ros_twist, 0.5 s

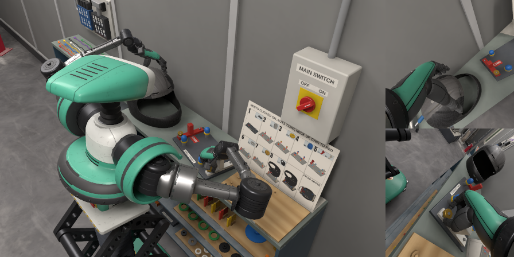R 429 -56 43, 17 2 -99, -9 100 0, 11, tips 14 27 124, 15 62 125, 7 45 63, -10 43 55, -22 42 50. L 464 379 311, -1 1 -100, -99 16 1, 96, tips 15 12 123, 21 -106 124, 4 -106 125, -13 -107 122, -28 -104 102. Base. Camera -300 -809 1095, 50 60 -62, 76 -65 0

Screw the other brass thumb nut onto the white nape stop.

right_twist: {linear: {x: 0.000, y: 0.000, z: 0.000}, angular: {x: 0.00, y: 0.00, z: 0.00}}
right_gripper: {position: 0.020}
right_thumb: {thumb_x: -0.004, thumb_y: -0.033, thumb_z: 0.007}
right_index: {index_x: -0.003, index_y: 0.035, index_z: 0.008}
right_middle: {middle_x: 0.000, middle_y: -0.001, middle_z: 0.007}
right_ring: {ring_x: 0.000, ring_y: -0.002, ring_z: 0.008}
right_little: {little_x: -0.001, little_y: -0.002, little_z: 0.006}
left_twist: {linear: {x: 0.000, y: 0.000, z: 0.000}, angular: {x: 0.00, y: 0.00, z: 0.00}}
left_gripper: {position: 0.096}
left_thumb: {thumb_x: 0.000, thumb_y: 0.000, thumb_z: 0.000}
left_index: {index_x: 0.000, index_y: 0.000, index_z: 0.000}
left_middle: {middle_x: 0.000, middle_y: 0.000, middle_z: 0.000}
left_ring: {ring_x: 0.000, ring_y: 0.000, ring_z: 0.000}
left_little: {little_x: 0.000, little_y: 0.000, little_z: 0.000}
cmd_vel: {linear: {x: 0.000, y: 0.000}, angular: {z: 0.000}}
